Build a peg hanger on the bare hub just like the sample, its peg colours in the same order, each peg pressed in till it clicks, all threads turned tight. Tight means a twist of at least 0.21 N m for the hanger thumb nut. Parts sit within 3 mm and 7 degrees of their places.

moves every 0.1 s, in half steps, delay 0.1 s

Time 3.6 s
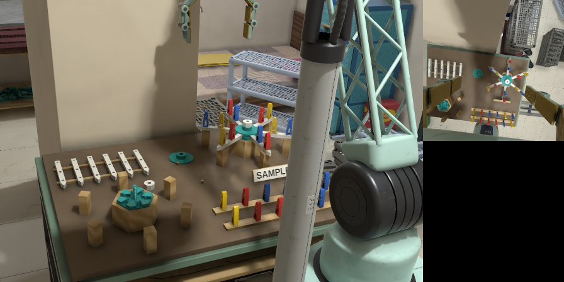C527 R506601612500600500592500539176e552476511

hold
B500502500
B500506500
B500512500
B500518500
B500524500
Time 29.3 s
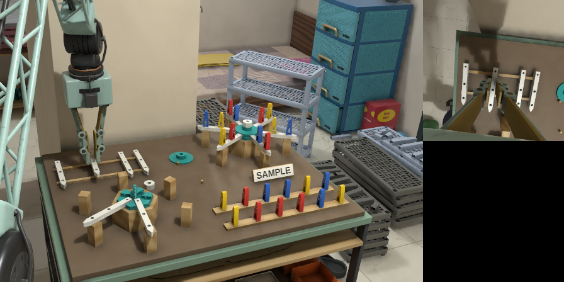C527 R421675568500600500594500534013e421503489

R524470439500564500500
R530474426498578500500
R533476420498584500500
R531474420496586499500
R531476420496586499500
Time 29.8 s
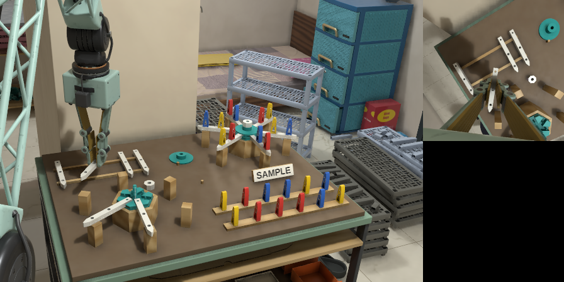C527 R428667549500600502594501467013e426492476

R533480418496586499500
R533482418496586501500
R531484420496586501500
R530484422494584499500
R530486426494580499500
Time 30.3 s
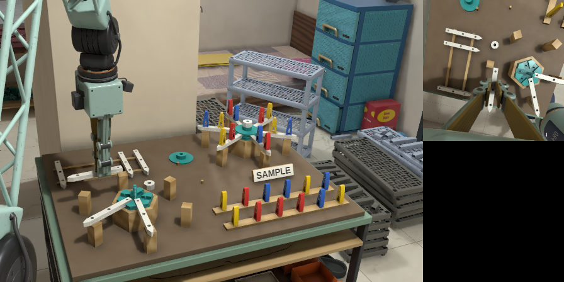C527 R437662528499600502540502408013e431481460

R526492437496568499500
R522500449496556499500
R513510468496536499500
R507518483496518499500
R503518496
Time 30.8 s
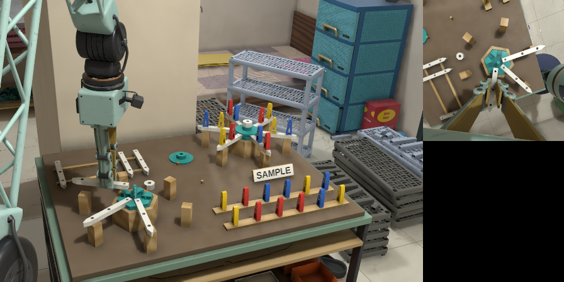C527 R443662514499600501489501401013e434477451

R500512500
hold
R500500500
hold
hold
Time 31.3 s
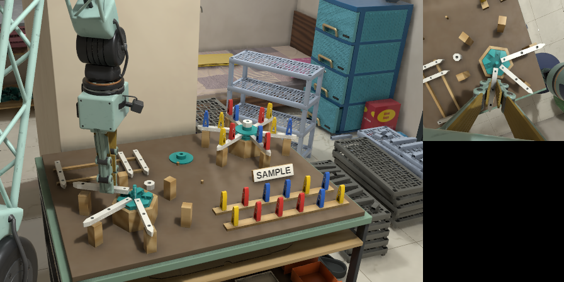C527 R443664513500600500488500401013e434478453

hold
R500504500
R500508500
R498512500
R498512500
R500510502500504498500
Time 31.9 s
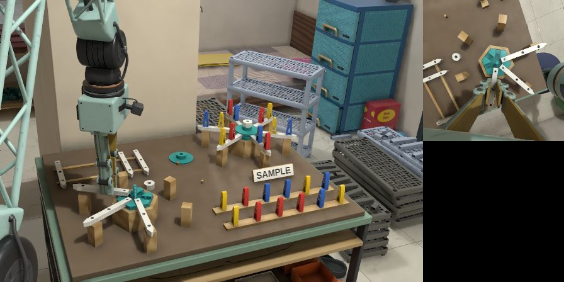C527 R443666513500600500488500401013e434479455

R502510502500508500500
R500510502500506500500
R500508500
R500504500
hold
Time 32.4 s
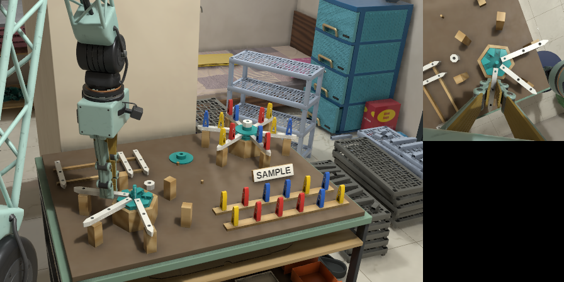C527 R443668514500600500484500401013e434480457

hold
R500500500
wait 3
R500500500500500500516
hold
hold
